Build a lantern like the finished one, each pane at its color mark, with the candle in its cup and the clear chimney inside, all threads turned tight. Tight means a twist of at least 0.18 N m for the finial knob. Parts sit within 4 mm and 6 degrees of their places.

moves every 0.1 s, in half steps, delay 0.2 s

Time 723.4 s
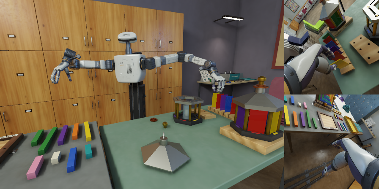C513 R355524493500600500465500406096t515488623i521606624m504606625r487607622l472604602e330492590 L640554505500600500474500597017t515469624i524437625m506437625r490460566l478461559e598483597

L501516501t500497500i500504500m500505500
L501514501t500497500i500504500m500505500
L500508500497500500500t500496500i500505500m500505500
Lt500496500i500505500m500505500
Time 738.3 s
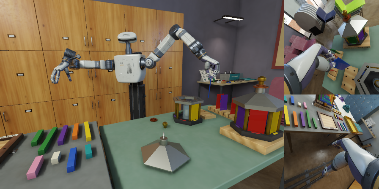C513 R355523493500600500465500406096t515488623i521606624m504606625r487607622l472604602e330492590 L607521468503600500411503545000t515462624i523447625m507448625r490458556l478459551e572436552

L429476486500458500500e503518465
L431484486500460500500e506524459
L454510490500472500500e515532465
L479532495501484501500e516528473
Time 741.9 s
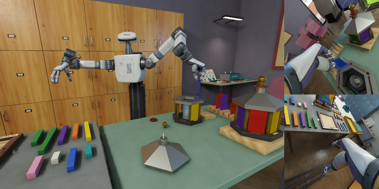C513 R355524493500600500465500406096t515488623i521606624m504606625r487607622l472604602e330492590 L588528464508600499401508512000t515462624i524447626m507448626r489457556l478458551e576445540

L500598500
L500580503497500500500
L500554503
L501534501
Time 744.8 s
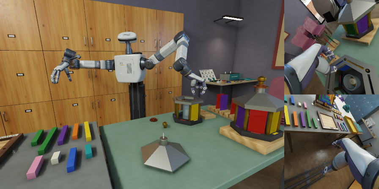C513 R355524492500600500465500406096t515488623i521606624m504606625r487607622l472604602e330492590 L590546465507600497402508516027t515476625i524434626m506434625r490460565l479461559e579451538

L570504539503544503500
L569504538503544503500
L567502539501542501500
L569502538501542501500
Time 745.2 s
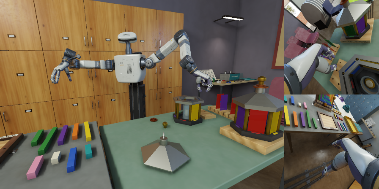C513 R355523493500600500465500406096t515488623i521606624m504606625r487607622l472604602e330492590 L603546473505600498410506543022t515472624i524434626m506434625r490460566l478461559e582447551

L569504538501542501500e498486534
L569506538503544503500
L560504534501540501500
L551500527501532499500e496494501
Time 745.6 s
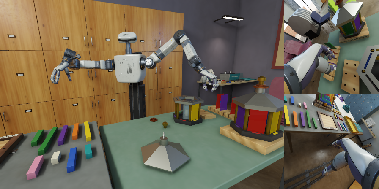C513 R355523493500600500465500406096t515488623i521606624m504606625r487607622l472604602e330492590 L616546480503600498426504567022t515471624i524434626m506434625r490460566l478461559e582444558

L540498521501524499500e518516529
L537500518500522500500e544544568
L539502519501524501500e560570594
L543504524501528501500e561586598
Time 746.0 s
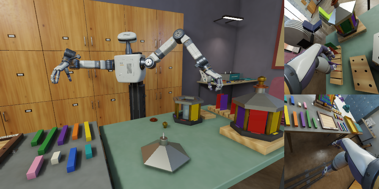C513 R354524492500600500465500406096t515488623i521606624m504606625r487607622l472604602e330492590 L626546485502600498441503580022t515471624i524434626m506434625r490460566l478461559e585446564

L545504527501530501500e551590586
L554504530503534500500e541594570
L558506531503540500500e535602557
L548520527501534501500
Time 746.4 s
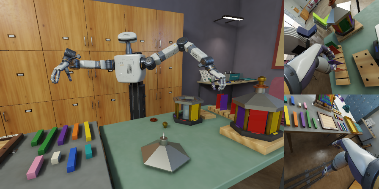C513 R355523493500600500465500406096t515488623i521606624m504606625r487607622l472604602e330492590 L633547490501600498453502588022t515471624i524434626m506434625r490460566l478461559e593459577

L530538516500522500500
L514538506501510499500
hold
hold
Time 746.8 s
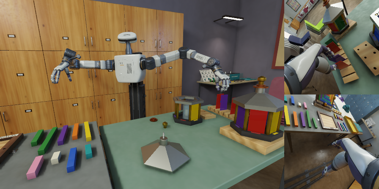C513 R355523493500600500465500406096t515488623i521606624m504606625r487607622l472604602e330492590 L642552495499600500473500596022t515471624i524434626m506434625r490460566l478461559e599477585

hold
hold
hold
hold
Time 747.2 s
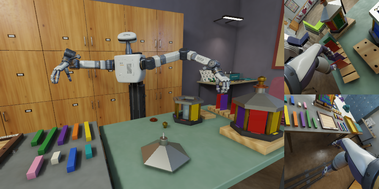C513 R355524493500600500465500406096t515488623i521606624m504606625r487607622l472604602e330492590 L643553495500600500474500597022t515471624i524434626m506434625r490460566l478461559e599478584

hold
L500506500t500498500i500503500m500501501
L500514500t500495500i500506500m500504501
L500518500
L500518500t500495500i500506500m500506500
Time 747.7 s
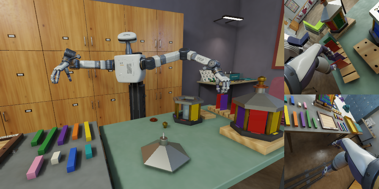C513 R355524493500600500465500406096t515488623i521606624m504606625r487607622l472604602e330492590 L643554495500600500474500597022t515471624i524435626m506434625r490460566l478461559e599478584

L500516500t500495500i500506500m500506500
L499512499i500506500m500506500
L499506499t500495500i500506500m500506500
Lt500495500i499505500m500506500
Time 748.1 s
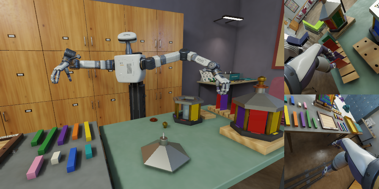C513 R355524493500600500465500406096t515488623i521606624m504606625r487607622l472604602e330492590 L643557495500600500474500597007t515464625i524444626m507442626r490460566l478461559e600479584

Lt500499499i499502499m500501499
Lt501494498i499504498m500502498r500500499
Lt502488495i498506497m499504497r500500497l501500497
Lt502485495i498507497m499506497
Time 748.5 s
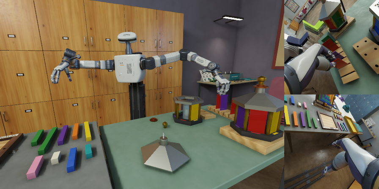C513 R355524493500600500465500406096t515488623i521606624m504606625r487607622l472604602e330492590 L642558495500600500474500597002t515463625i524447626m507446626r490460566l478461559e600479584

Lr500500497
L500496500i498508497r500500497l501499497
L500470500
L496440501499502499500r500500497
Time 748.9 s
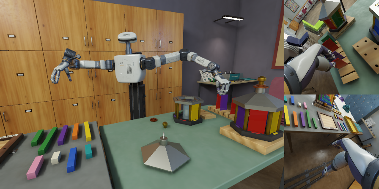C513 R355524493500600500465500406096t515488623i521606624m504606625r487607622l472604602e330492590 L642558495500600500474500597000t515461624i523447626m506446625r490460563l479461557e600479584

L473420494497510500500r500500497l500500498
L444416488497522500500
L420424480496532501500r500499497l500500498
L408434478496538501500e493486519
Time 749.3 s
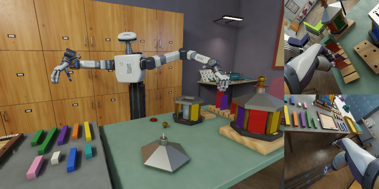C513 R355523493500600500465500406096t515488623i521606624m504606625r487607622l472604602e330492590 L640547494500600499478501598000t515461624i523447626m506446625r490460559l479460553e598475587

L402440475497540503500
L401442476497540503500r500499499l500499499
L401442476496540501500
L404440476494540503500
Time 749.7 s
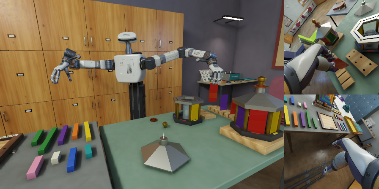C513 R355523493500600500465500406096t515488623i521606624m504606625r487607622l472604602e330492590 L622534489499600497503503600000t515461624i523447626m506446625r490459557l479460552e597473590

L402440475494540503500r499499499l500499499
L402442475496540504500
L402442475497540503500
L404446476497540503500
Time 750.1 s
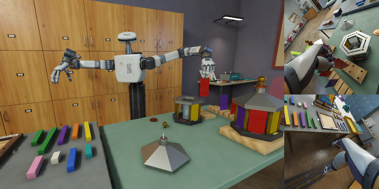C513 R355524493500600500465500406096t515488623i521606624m504606625r487607622l472604602e330492590 L603522485497600494529507595000t515461624i523447626m506446625r490458556l478459551e598474589

L413470478496534501500
L430500482496528501500e506510473
L458530489499518501500e504508483
L482544495
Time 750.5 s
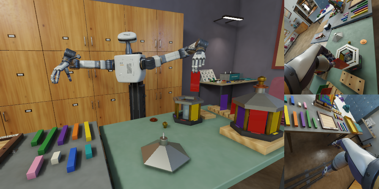C513 R355524493500600500465500406096t515488623i521606624m504606625r487607622l472604602e330492590 L585514480495600492551509585000t515461624i523447626m506446625r490458556l478458550e599476583

L497536500
hold
Lt501487495m500505498r500499500
L500500500
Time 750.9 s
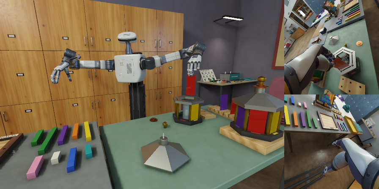C513 R355524493500600500465500406096t515488623i521606624m504606625r487607622l472604602e330492590 L581521479494600493556510582000t515461624i523447626m506446625r490458556l478458550e600477582

hold
hold
hold
hold
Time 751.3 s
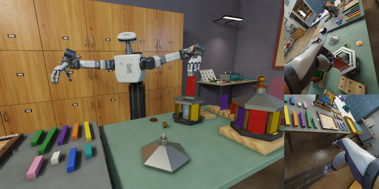C513 R355524493500600500465500406096t515488623i521606624m504606625r487607622l472604602e330492590 L581521479494600492556510582000t514461624i523447626m506446625r490457556l478458550e600477582

L510500493508494509500
L518502487513490518500
L516506488512492516500
L507510493505496506500
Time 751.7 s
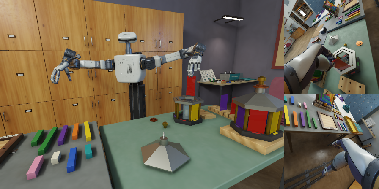C513 R355523493500600500465500406096t515488623i521606624m504606625r487607622l472604602e330492590 L582521479491599495554509584000t514461624i523447626m506446625r490457556l478458550e600478580

L504508496
L504506496
L507504496
L509504495
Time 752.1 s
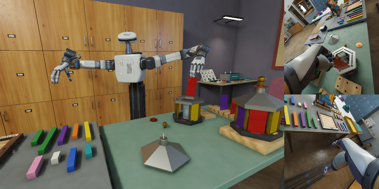C513 R355524493500600500465500406096t515488623i521606624m504606625r487607622l472604602e330492590 L584523477486599498551508586000t514461624i523447626m506446625r490457556l478458550e600479578

L506506495
L500510500499500499500
L482512513492500488500
L468512524487500479500
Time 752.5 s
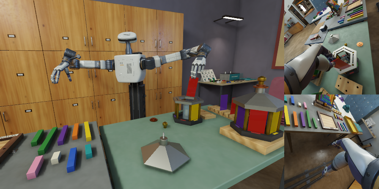C513 R355524493500600500465500406096t515488623i521606624m504606625r487607622l472604602e330492590 L585524476486599498551508585000t514461624i523447626m506446625r490457556l478458550e600479577

L471508521488500484500
hold
L497502500499500499500
hold
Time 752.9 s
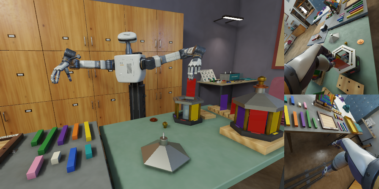C513 R355524493500600500465500406096t515488623i521606624m504606625r487607622l472604602e330492590 L581526479496600492552509585000t514461624i523447626m506446625r490457556l478458550e599477583

hold
hold
hold
hold
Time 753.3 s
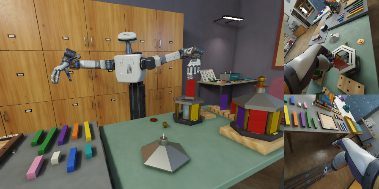C513 R355524493500600500465500406096t515488623i521606624m504606625r487607622l472604602e330492590 L581526479496600492552509585000t514461624i523447626m506446625r490457556l478458550e599476583

L500500500
hold
hold
L500530500
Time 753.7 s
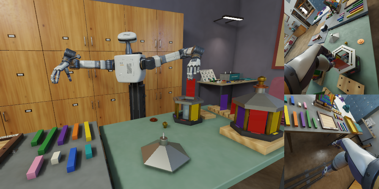C513 R355524493500600500465500406096t515488623i521606624m504606625r487607622l472604602e330492590 L581526479496600492552509585000t514461624i523447626m506446625r490457556l478458550e599476583

L500562500
L500594500500500500500
L500606500
L499598501499500499500
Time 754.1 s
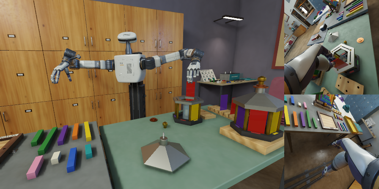C513 R355524493500600500465500406096t515488623i521606624m504606625r487607622l472604602e330492590 L581536479496600492552509585000t514461624i523447626m506446625r490457556l478458550e600478583

L500576500
L500550500
L500532500
L500516500
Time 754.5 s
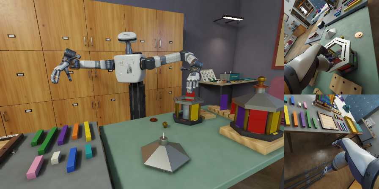C513 R355524493500600500465500406096t515488623i521606624m504606625r487607622l472604602e330492590 L581552479497600491552509585000t514461624i523447626m506446625r490457556l478458550e601482580

hold
hold
hold
hold
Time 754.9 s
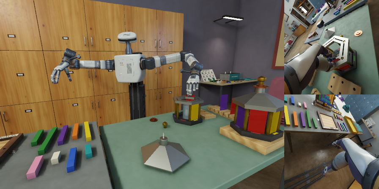C513 R355524493500600500465500406096t515488623i521606624m504606625r487607622l472604602e330492590 L581554479497600491552509585000t514461624i523447626m506446625r490457556l478458550e601482580

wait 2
Lt501494498i500504498m500503498
Lt501500500i500501500m500501500
Lt500502500i500498500m500498500
Lt500504500i500496500m500496500
Lt500510500i500487500m500489500r500501502l500501501
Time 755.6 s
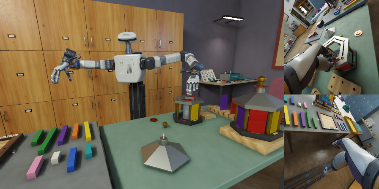C513 R355524493500600500465500406096t515488623i521606624m504606625r487607622l472604602e330492590 L581554479497600491552509585001t514462624i524446626m507445626r490457556l478458550e601482580

Lt500510500i500488500m500490500r500500504l501502505
Li500492500r500501504l500501504
Lt501505501i500498500m500498500r500503504l501502504
Lt501501501r500502504l501501504
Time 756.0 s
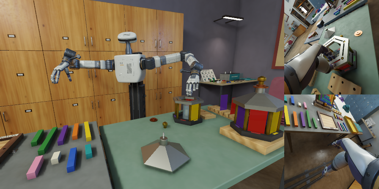C513 R355524493500600500465500406096t515488623i521606624m504606625r487607622l472604602e330492590 L581554479497600491552509585021t514471624i524435626m507435625r490457559l478460553e601482580

Lt501499500r500501504l501501504
Lr500500504l500499503
Lr500500502l500500502
Lr500500502l500500501
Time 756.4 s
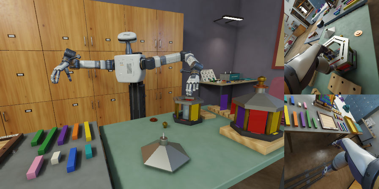C513 R355524493500600500465500406096t515488623i521606624m504606625r487607622l472604602e330492590 L581554479497600491552509585024t515473625i524434626m507434625r490460564l479461558e601482580

Lr500500501
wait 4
L500472500
L507446502500496500500
L539448505501486501500
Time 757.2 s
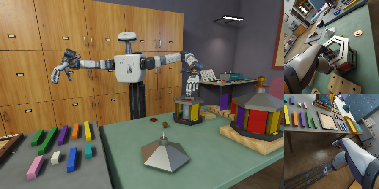C513 R355524493500600500465500406096t515488623i521606624m504606625r487607622l472604602e330492590 L581552479497600491552509585023t515472624i524434626m507434625r490460566l478461559e601482580

L573470510503474500500
L601490511504464502500e493480517
L609500510506460500500
L613506509506460500500
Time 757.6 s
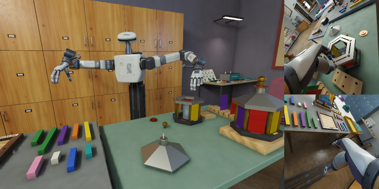C513 R355524493500600500465500406096t515488623i521606624m504606625r487607622l472604602e330492590 L592545481498600492539508592023t515472624i524434626m507434625r490460566l478461559e600479584

L611506510504460499500
L613506512504460499500
L614506513504458499500
L613506512506460500500
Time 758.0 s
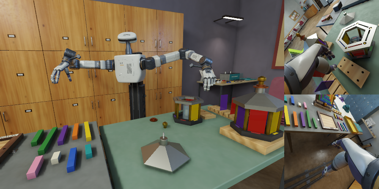C513 R355524493500600500465500406096t515488623i521606624m504606625r487607622l472604602e330492590 L611546483499600495516505599023t515472624i524434626m507434625r490460566l478461559e599477584

L610508512506460500500
L607510512504462499500
L600514510504464499500e502500466
L568526507503476500500
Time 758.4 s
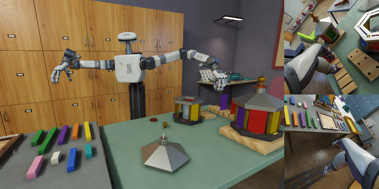C513 R355524493500600500465500406096t515488623i521606624m504606625r487607622l472604602e330492590 L636548485499600498486502599023t515472624i524434626m507434625r490460566l478461559e600477580

L532538503501488499500
L508532500
hold
hold
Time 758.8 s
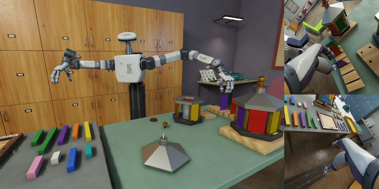C513 R355524493500600500465500406096t515488623i521606624m504606625r487607622l472604602e330492590 L645553487500600500475500597023t515472624i524434626m507434625r490460566l478461559e600479576

hold
L500500500
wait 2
L500506500t500496500i500506500m500505500
L500512500
L500516500t500496500i500506500m500506500
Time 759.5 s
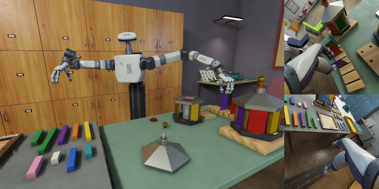C513 R355524493500600500465500406096t515488623i521606624m504606625r487607622l472604602e330492590 L645554487500600500475501597023t515472624i524434626m507434625r490460566l478461559e600479576

L500516500500498500500t500496500i500507499m500506499
L500514500t500496500i500506500m500506500
L500512500t500496500i500506500m500505500
L500508500t499496500i500505500m500505500
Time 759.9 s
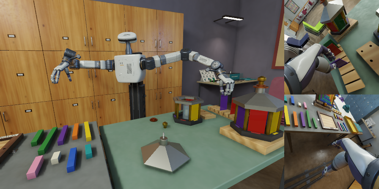C513 R355524493500600500465500406096t515488623i521606624m504606625r487607622l472604602e330492590 L645556486500600499474501597009t515467624i524443625m507442625r490460566l478461559e600480575

Lt499496500m500505500
Lt500499500m500501500
Lt501494498i499504499m499502499r500500499
Lt501488496i498506498m499504497r500500497l501500497
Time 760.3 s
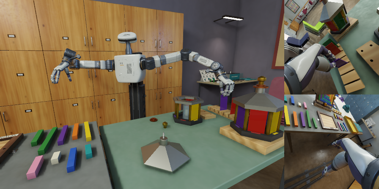C513 R355524493500600500465500406096t515488623i521606624m504606625r487607622l472604602e330492590 L645558487500600499474501597002t515464625i524448626m507447626r490460566l478461559e601480575

Lt502485495i498507497m499506497
Lt501487495r500500497
L500496500t502485495i498508497m500507497r500500497l501499497
L500470500
L500440500t501486495i498509497r500500497
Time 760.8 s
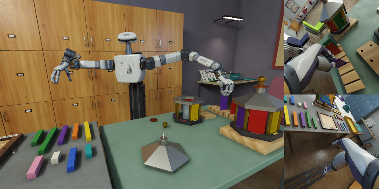C513 R355524493500600500465500406096t515488623i521606624m504606625r487607622l472604602e330492590 L645558487500600499474501597000t515462624i524448626m506448625r490460563l479461557e601480575

L500410503501500499500r500499497l500500498
L497394503
L489388499500496500500r500499497l500500498e484444512
L476392494500490500500
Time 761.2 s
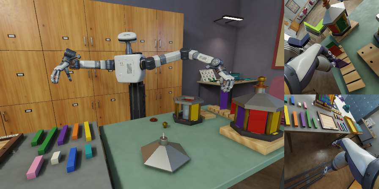C513 R355524493500600500465500406096t515488623i521606624m504606625r487607622l472604602e330492590 L645546487501600500474500597000t515463624i524449626m507448625r490459559l479460554e599474578

L452406489500480500500
L429420483500472500500t502486495r500499499l500499499
L409444479500464500500
L399466477500462500500
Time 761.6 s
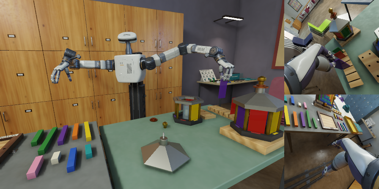C513 R355523493500600500465500406096t515488623i521606624m504606625r487607622l472604602e330492590 L641528486501600500468500595000t515463624i524449626m507448625r490459557l479460552e595464579

L396484477499460501500r499499499l500499499
L395492476499460501500e399390432
L396494477499458501500e403412431
L396496477500458500500e429446451
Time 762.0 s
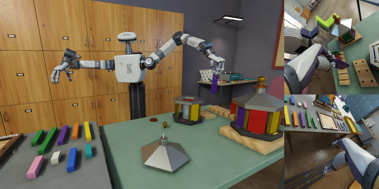C513 R355524493500600500465500406096t515488623i521606624m504606625r487607622l472604602e330492590 L620519481502600500443501582000t515463624i524449626m507448625r490458556l478459551e576436570

L399494477499458499500e462474470
L399492477497458500500e481490476
L401490476497458500500e492498473
L399492477499460501500e501508465
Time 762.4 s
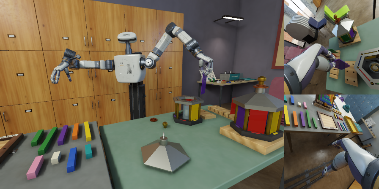C513 R354524493500600500465500406096t515488623i521606624m504606625r487607622l472604602e330492590 L599518476503600500423502564000t515463624i524449626m507448625r490457556l478458551e566428562

L395494476500460500500e511518455
L398494476500460500500e516526446
L398492476500458500500e514532434
L399492477499458501500e508534425
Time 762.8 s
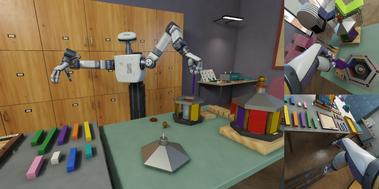C513 R355524493500600500465500406096t515488623i521606624m504606625r487607622l472604602e330492590 L580516472504600500409503542000t515463624i524449626m507448625r490457556l478458551e567430554

L402496478500460500500e497534419
L410504481500464500500e487532420
L440524487500476500500e498536438
L471538494e514540458
